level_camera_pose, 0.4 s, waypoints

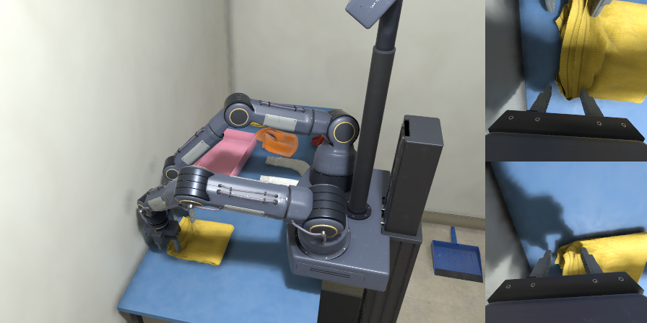R -253 1125 1148, 6 99 -9, 96 -9 -26, 56. L -290 1125 1010, 11 99 6, 96 -9 -27, 56. Base. Camera 1159, -2 60 80, 100 3 0
R437781537506599491596491474056 L428781503511599506596491473056 B500500500

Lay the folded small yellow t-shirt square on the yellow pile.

R437784537 L428784503
